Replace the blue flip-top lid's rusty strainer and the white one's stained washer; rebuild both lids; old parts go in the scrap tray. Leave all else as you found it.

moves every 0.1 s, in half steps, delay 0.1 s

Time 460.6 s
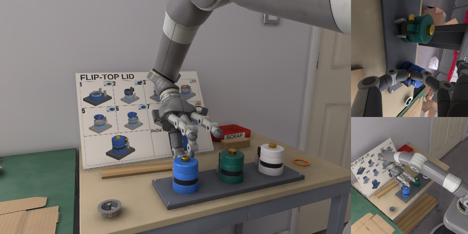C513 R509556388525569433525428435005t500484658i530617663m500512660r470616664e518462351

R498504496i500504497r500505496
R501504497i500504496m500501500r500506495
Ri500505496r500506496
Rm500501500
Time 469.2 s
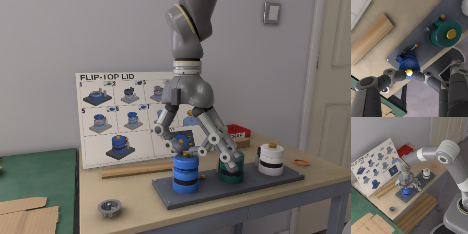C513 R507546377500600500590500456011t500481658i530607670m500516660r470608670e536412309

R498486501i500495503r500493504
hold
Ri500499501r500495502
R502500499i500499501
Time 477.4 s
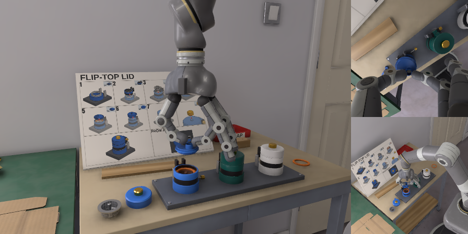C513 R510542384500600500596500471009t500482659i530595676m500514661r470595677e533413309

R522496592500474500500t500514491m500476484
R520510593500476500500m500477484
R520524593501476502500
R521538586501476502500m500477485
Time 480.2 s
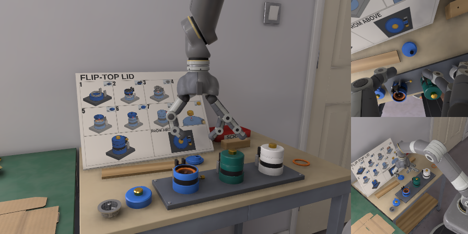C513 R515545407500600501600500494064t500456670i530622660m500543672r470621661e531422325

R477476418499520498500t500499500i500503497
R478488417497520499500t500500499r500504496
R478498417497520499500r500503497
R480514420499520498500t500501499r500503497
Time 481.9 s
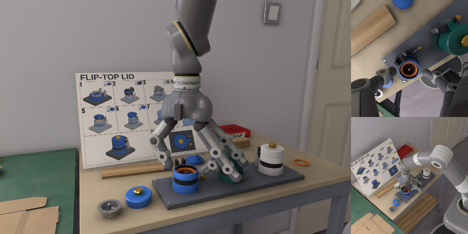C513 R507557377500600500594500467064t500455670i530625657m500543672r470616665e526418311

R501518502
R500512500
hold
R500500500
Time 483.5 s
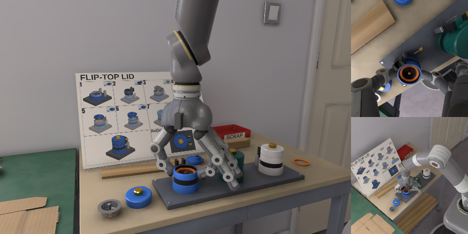C513 R507560377500600500594500467050t500462666i530611667m500536665r470611668e526419313

R500472500i500492505r500492505
R500460500i500492505r500492505
R501466497i500492505m500466482r500492504
R500484500i500492504
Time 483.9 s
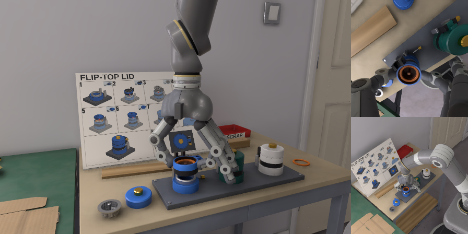C513 R507554377500600500594500467050t500461665i530601673m500534663r470601674e528416309

R501494502r500496502
Rm500466483r500496502
Ri500497501
R500498500
R503490501
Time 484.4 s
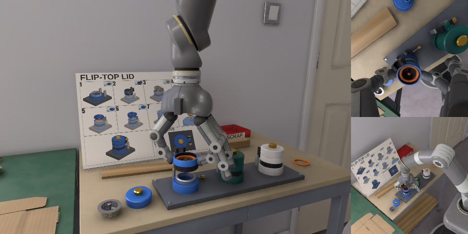C513 R507553377500600500594500467050t500461664i530595676m500534663r470595676e529416309

R508478503
R525464510
R546456515
R566460525
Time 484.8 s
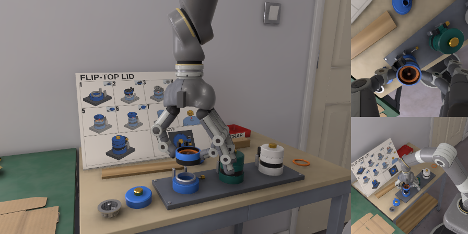C513 R511547379500600500594500467050t500461664i530594676m500534663r470595676e534412307

R580474529500498500500
R585488531
R581498531
R564510524
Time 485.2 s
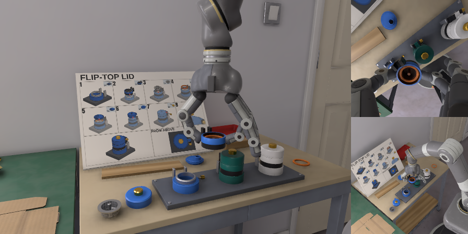C513 R528542385500600500595500468050t500461664i530594676m500534663r470595676e541410310

R542520517
R520528508
R505530502t500519494m500474489
R500522500t500507498m500490497
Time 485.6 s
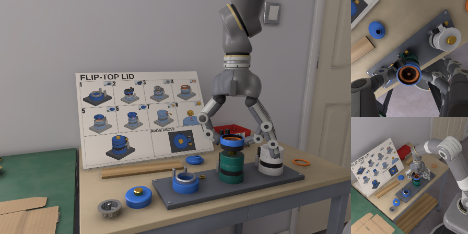C513 R536547388500600500595500468050t500461664i530594676m500534663r470595676e540413315

R500508500t500499501m500500502
R500502500t500499502m500501504
Rt500497505m500502506
Rt500496507m500502507
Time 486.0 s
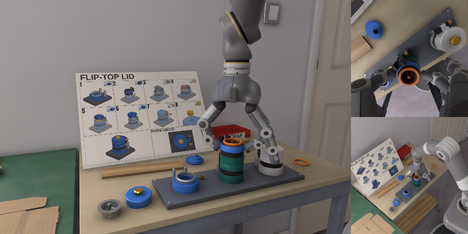C513 R536549388500600500595500468055t500459666i530594676m500537666r470595676e540413316

Rm500502505
Rt500499502i500509496m500502503r500509496
Rt500500499i500519489m500502501r500517491
R500498500i500520489m500502500r500522486
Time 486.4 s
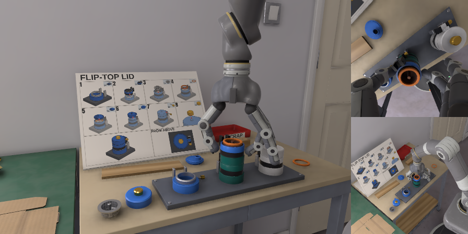C513 R536549388500600500595500468062t500455672i530599674m500540672r470600675e539413316

R500494500i500518488m500502500r500518487
R500488500i500513490r500512491
R500482500t500500499i500508493r500508493
R500476500i500505495m500501500
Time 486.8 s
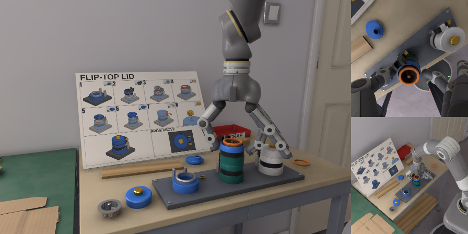C513 R536547388500600500595500468063t500455671i530620660m500542672r470621660e540412314

R502472499t500502497i500503497m500497494r500502498
R502478499499502498500t500505492m500496493
R500486500498502496500t500505492m500496492
Rm500496493
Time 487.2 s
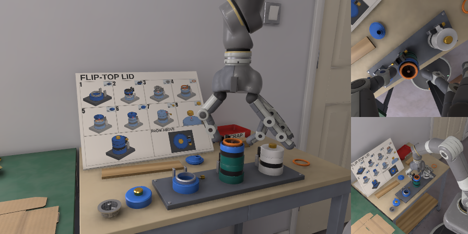C513 R536542388501600500594499467056t500459666i530624657m500538666r470621660e542411312

R500498500499500498500t500502496m500495495
hold
Rt500501497
Rt500502498
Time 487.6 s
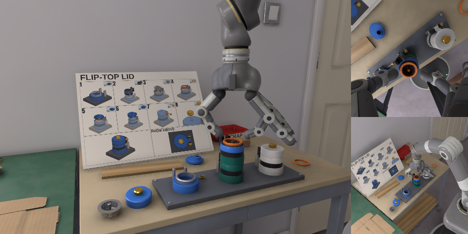C513 R536542388502600499594498467047t500462660i530624657m500533660r470622659e541411312

R500502500t500500502i500500501m500497499
R500508500t500500501m500500499
R498514501t500501500m500498499r500502498
R500512500t500502498m500501500r500504497
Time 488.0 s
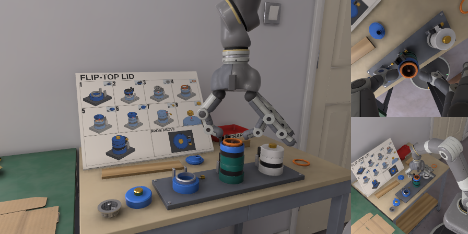C513 R536543388502600499594498467045t500463659i530625657m500532659r470622659e540411313

R500508500t500502499m500501501
R500506500r500502498
Ri500500499r500501499
R500500500
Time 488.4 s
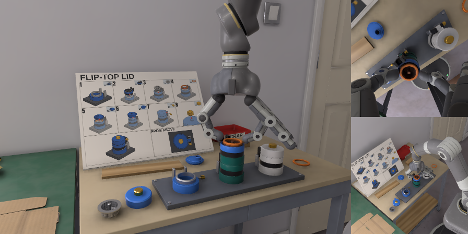C513 R536545388502600499594498467044t500465658i530624657m500532660r470625657e540412313

Rt500502500i500501499m500496500
Rt500503500m500495500
Rt500506500m500495500
Rt500506500m500495500
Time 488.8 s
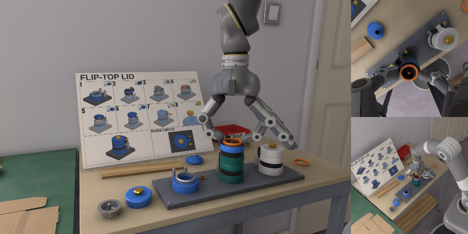C513 R536545388502600499594498467039t500466658i530625656m500529660r470625657e540412313

Rt500501500m500499500
Rt500502499i500497503m500494498r500497502
R500500500t500502498i500493506m500493497r500493506
R500496500t500503498i500493506r500493506
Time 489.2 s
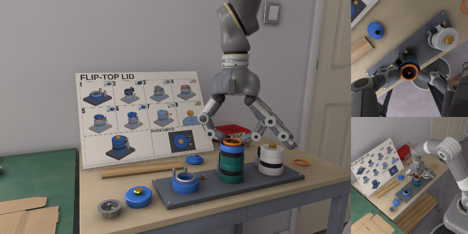C513 R536544388502600499594498467037t500468658i530624658m500529661r470623658e540412313

R500490500t500504498i500494505m500493497r500493505
R500486500t500505498i500493506m500492497r500492506
R500484500i500492506m500491497r500492506
Rt500506498m500490496r500492505
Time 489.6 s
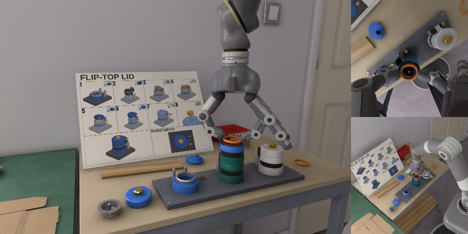C513 R536542388502600499594498467037t500467658i530615665m500528660r470614666e541411312

R500496500r500492505
Rt500507497i500495503m500489495r500492505
Ri500494504r500492505
R503498501i500494504r500492504
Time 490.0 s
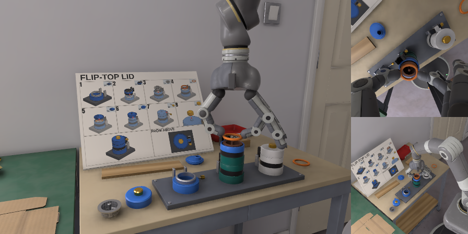C513 R536541388502600499594498467037t500467658i530609669m500528660r470604672e541411312

R504488503i500495503
R509478504
R530478510r500497501
R552484519i500498501
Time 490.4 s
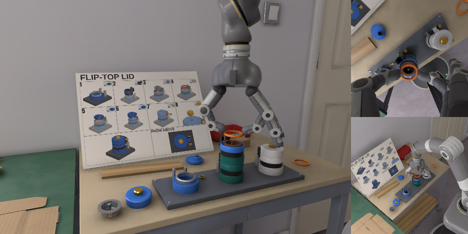C513 R538538389502600499594498467037t500467658i530603673m500528660r470597675e543410311

R570500528
R581518531
R582534530
R579542528i500498501
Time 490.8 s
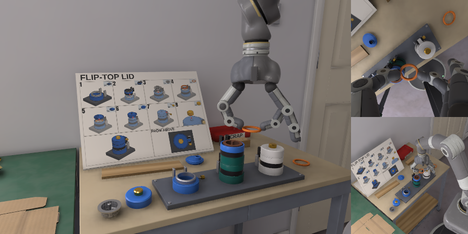C513 R554540395502600499594498467037t500467658i530601674m500528660r470595676e546412318

R560544521
R539540516
R520530508
R507522501t500506498i500499500m500492497
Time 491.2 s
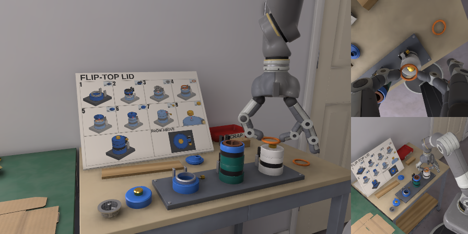C513 R565549399502600499594498467037t500467658i530600675m500528660r470595676e547416327

R499512498t500502499m500497499
R498506501t500499500i500501500m500501500
Rt500497500m500502500
R500500500t500496500m500504500
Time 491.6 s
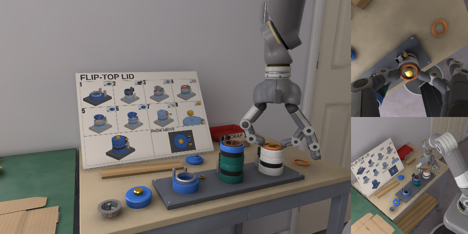C513 R566551400502600499594498467038t500467658i530600674m500528660r470595676e546417328

Ri500505497m500505500r500507497
Rt500498500i500514491r500516491
Ri500516489r500517490
R500496500i500515489r500516490
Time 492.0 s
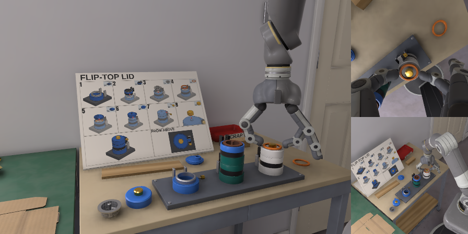C513 R566551399502600499594498467046t500464658i530609669m500533660r470605671e546417328

R499488498i500510492r500513491
R494478496i500508493r500510492
R486472494t500503500i500506495m500495500r500508493
R473466491t500511500m500488500
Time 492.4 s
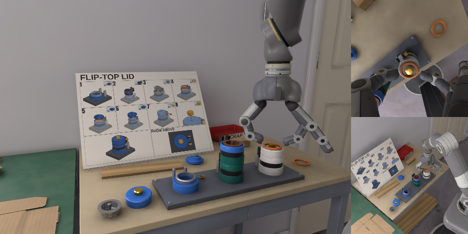C513 R565548399502600499594498467046t500464658i530622659m500533660r470621660e547415325

R462466486m500488500
R453470481t500513500m500487500
R447478480501500502500t500510500m500494500
R445484479t500508500m500494500
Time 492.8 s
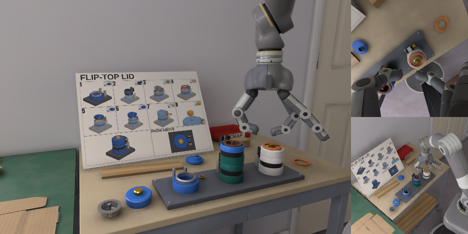C513 R556541396502600500594498467020t500476658i530625657m500520661r470624657e546411317

R444488477t500496499m500498499
R443494480t500498498i500498502m500494497r500498502
R445500480499500503500t500503500i500499500m500498500r500501500
R455506482t500505500
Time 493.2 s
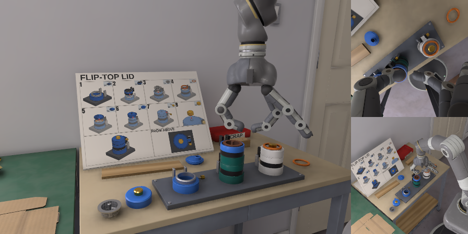C513 R543539391501600500594499467014t500477658i530624657m500515659r470624657e544410312

R466510486t500505500i500501499
R480510492t500502499i500503498m500497499r500498502
R492510497t500502500i500505496m500500499r500499500
R497506499m500501500
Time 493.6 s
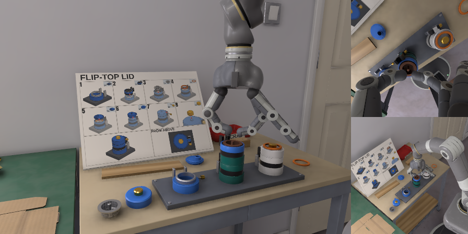C513 R537541388500600500594500467008t500482658i530622659m500513660r470625657e542410311

Rm500501501r500501499
Rr500503497
Rr500503497
Rr500504496
R500508500r500503497
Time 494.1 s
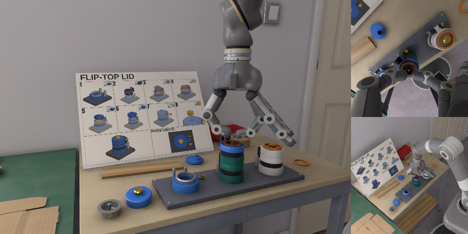C513 R536541388500600500594500467008t500483658i530623658m500514660r470620661e542410312

R499514498r500503497
R498514501
R498510501r500503497
Rr500503497
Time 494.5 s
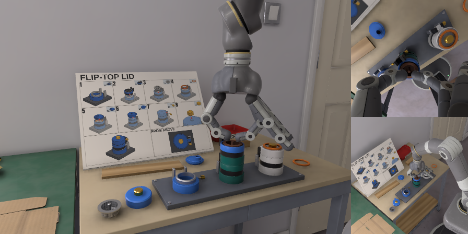C513 R536544388500600500594500467008t500483658i530623658m500514660r470619662e541411313

Rr500503497
Rt500504500m500495500r500507494
Rt500505500
Rt500505500m500495500
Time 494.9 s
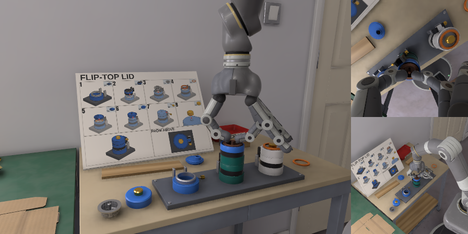C513 R536544388500600500594500467004t500485658i530623658m500512661r470620661e541411313

Rt500504500m500495500r500503497
Rt500499500m500499500
Rt500501498i500500499m500495497r500499501
Rt500504497i500497503m500492495r500494505
